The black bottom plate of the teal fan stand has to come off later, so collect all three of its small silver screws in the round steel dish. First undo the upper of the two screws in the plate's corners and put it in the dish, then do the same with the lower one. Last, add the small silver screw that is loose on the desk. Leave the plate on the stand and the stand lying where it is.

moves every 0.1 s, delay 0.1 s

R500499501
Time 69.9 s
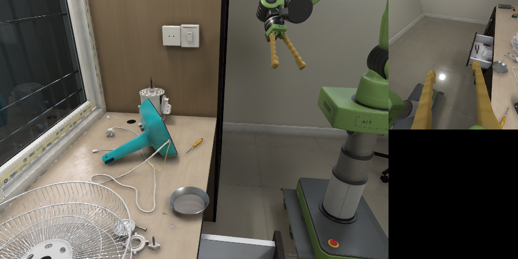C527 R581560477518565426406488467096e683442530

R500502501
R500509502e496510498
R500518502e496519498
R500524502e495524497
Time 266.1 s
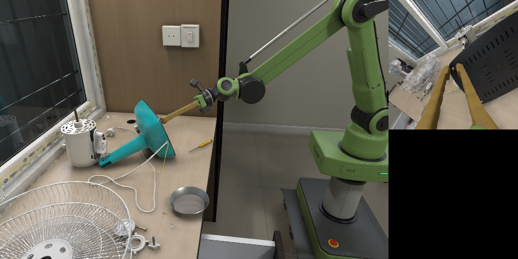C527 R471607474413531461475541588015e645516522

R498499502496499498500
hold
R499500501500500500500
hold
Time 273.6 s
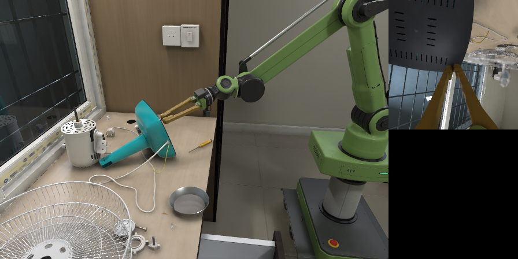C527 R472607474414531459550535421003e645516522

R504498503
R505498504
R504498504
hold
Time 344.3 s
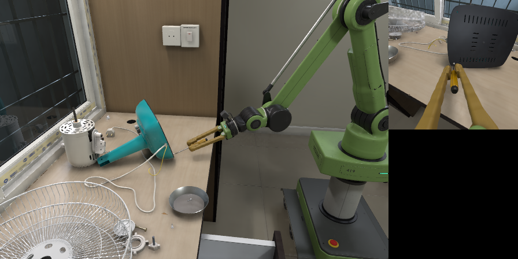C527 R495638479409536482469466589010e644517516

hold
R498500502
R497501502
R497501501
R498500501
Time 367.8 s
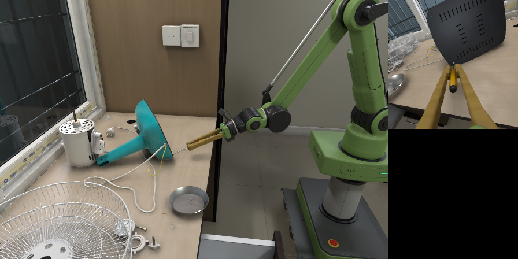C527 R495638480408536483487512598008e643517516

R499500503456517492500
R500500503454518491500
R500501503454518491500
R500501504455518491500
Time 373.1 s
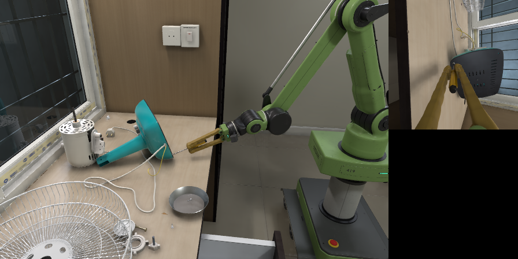C527 R495640478408536483469408477008e641518515

R497501502532487506500
R497501501
hold
R498500501501500500500
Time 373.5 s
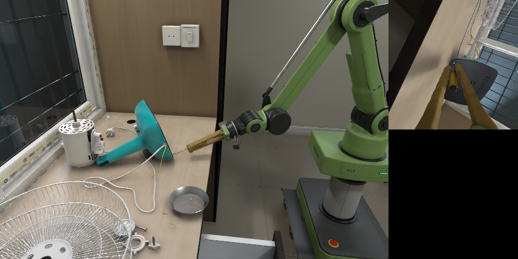C527 R495640479408536483480421442008e641519515

hold
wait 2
R497501501
hold
hold
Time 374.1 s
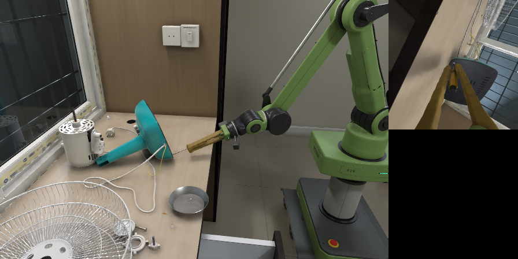C527 R495640479408536484480421442008e641519515

hold
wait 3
R497501502518492503500
R497502502536485506500
R497502503544483508500
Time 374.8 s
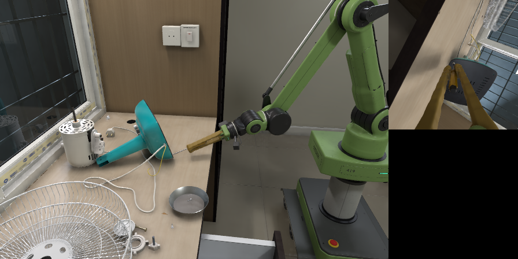C527 R495640479408536483484427434008e641519515

R497501503545483508500
R497501503545483508500
R497501503545482508500
R497500503545482508500
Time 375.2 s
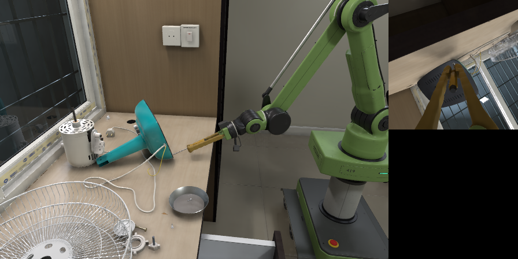C527 R495641480408536483510481402008e641519515

R496500503545482508500
R497500502545483509500
R497499502545483509500
R497499502545482508500
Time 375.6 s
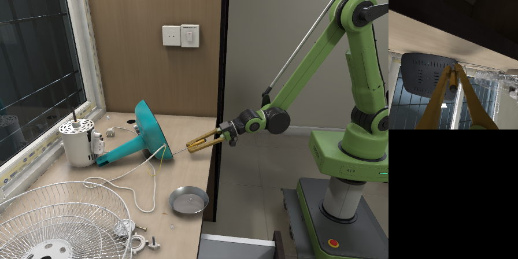C527 R495641480408536483533545417008e641519516

R496499502545482508500
R497499501544482509500
R497499501545483509500
R497498501545482508500
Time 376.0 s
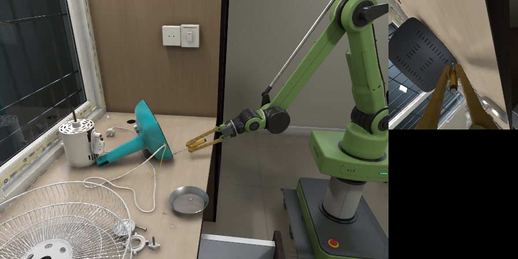C527 R494640481408536483540587471008e641518516

R497498501545482508500
R497499500545482509500
R497499500546482510500
R497499499546481509500
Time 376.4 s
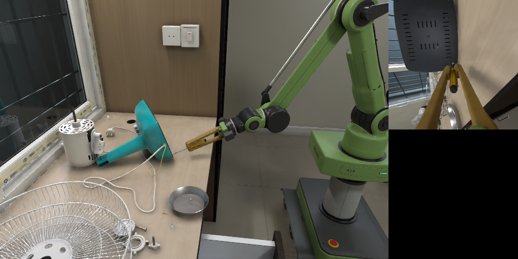C527 R494639481408536483527588539008e642518516

R497499499547481509500
R498499499547481509500
R498500499547481509500
R498500499539484507500
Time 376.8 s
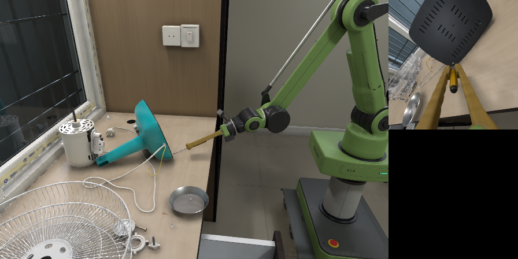C527 R494639480408536483501544590008e642518516

R498501499522491504500
hold
hold
hold
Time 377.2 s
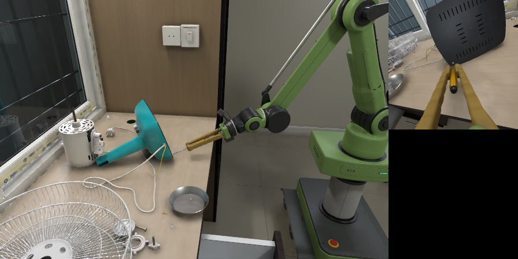C527 R494639479408536483486509599008e642518516

hold
R500499501
R503498502498501500500
R503498502482507497500
R502499502465513493500
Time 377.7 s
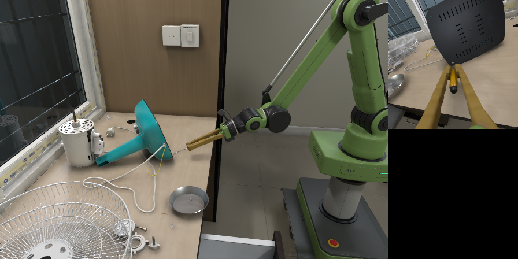C527 R495638480408536484487513598008e643518516

R500500503457516491500
R500500503455518491500
R500501503454518491500
R501501502455518491500
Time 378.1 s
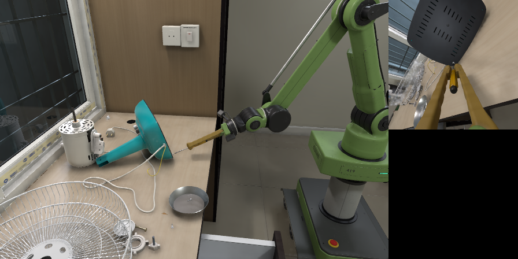C527 R495638480408536483514568572008e643517516

R500501503455518491500
R500501502456517492500
R501502502456517492500
R501501501455517491500
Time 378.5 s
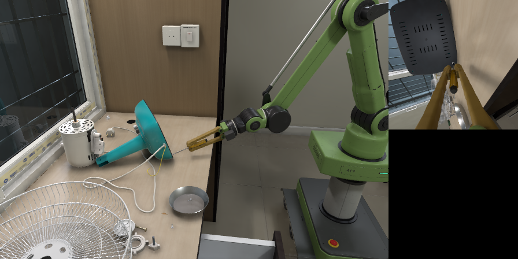C527 R495639480408536483535593510008e642518516

R501501501455518491500
R500501501456517491500
R501501501456517491500
R500500501455517491500
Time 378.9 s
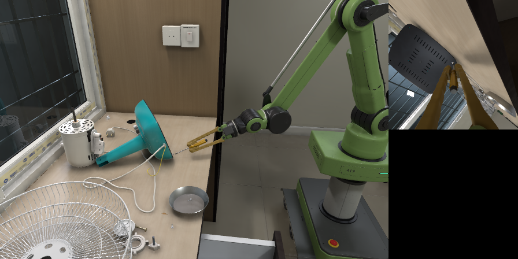C527 R495640480408536483539573444008e642518516

R501500500455518491500
R500500500456518491500
R501500500456517492500
R500500500455517492500
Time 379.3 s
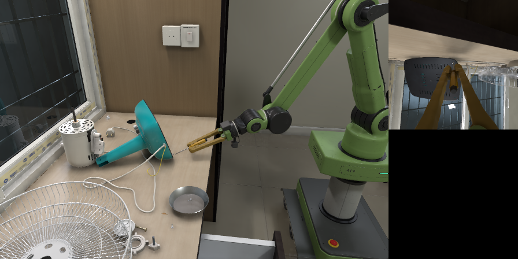C527 R496640479408536483524517404008e642518516

R500499499456517492500
R500499499455517491500
R500499500455517491500
R500498501456517491500
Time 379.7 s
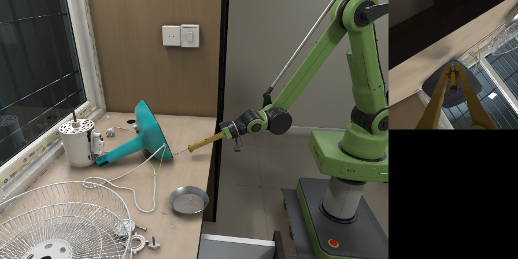C527 R496640478408536483498452412008e642518515

R500498501456518491500
R500498501456518492500
R499498500455517492500
R499498501455517492500
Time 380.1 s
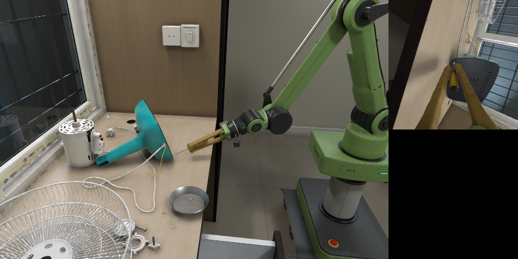C527 R496640478408536483472412462008e642518515

R499498502456517491500
R499497502456517491500
R499497502456518491500
R499498502455518492500
